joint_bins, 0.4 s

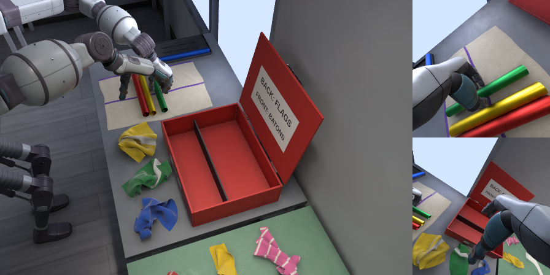R joints 14 124 25 119 -87 53 -130, 666 -335 404, 0 0 -100, 100 0 0, 119, tips 21 -14 152, 30 130 154, 6 130 155. L joints 110 33 -95 93 65 -73 64, 775 57 33, -32 1 -95, -95 0 32, 36, tips 22 -29 153, 29 -86 154, 6 -86 155. Torso joints 407. Base. Camera 584 -1239 1254, 20 59 -78, 95 -32 0

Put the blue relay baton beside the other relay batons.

128 128 128 128 128 128 128 255 128 128 128 128 128 128 128 128 128 130 121 129 111 157 115 110 78 128 128 128 128 128 128 128 128 128 128 128 128 128
